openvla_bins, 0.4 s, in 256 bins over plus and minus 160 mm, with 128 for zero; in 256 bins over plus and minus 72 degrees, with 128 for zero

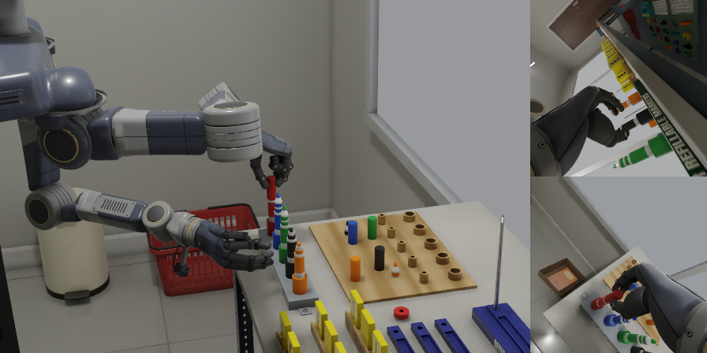R 11 10 1850, 5 90 43, 85 -26 45, 13, tips 15 34 124, 23 62 125, 6 61 125, -10 43 56, -22 42 51. L 0 150 1708, 100 -2 8, -8 -40 91, 33, tips 15 -23 125, 24 -71 126, 7 -70 125, -10 -40 66, -21 -39 60. Base. Camera 905, -4 -91 -41

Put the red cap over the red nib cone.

128 128 128 128 129 129 33 127 117 131 129 133 129 128 134 131 128 128 128 128 128 128 128 128 128 128 128 128 87 128 128 128 128 128 128 128 128 128 128 128 128 128 128 128 128 128 128
